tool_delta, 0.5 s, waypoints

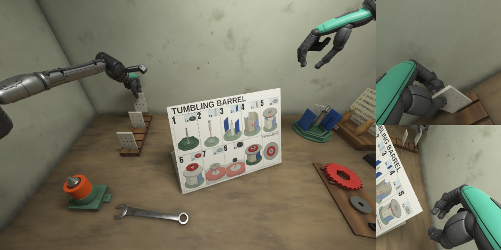R 382 138 453, -2 100 1, -81 -2 58, 21, tips 14 29 124, 23 65 125, 7 65 125, -10 40 66, -21 39 59. L -244 333 609, 0 99 11, -1 11 -99, 1, tips 15 -39 124, 23 -55 126, 6 -55 125, -10 -40 61, -21 -40 55. Base. Head 0 36. Camera 498, 0 65 76, 100 0 0

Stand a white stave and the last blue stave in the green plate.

R500500500500501500499t500500500i500500499m500500500r500500499l500500500 L500518387500501500499t502485494i498508497m500507497r500499496l500499497 B500500500
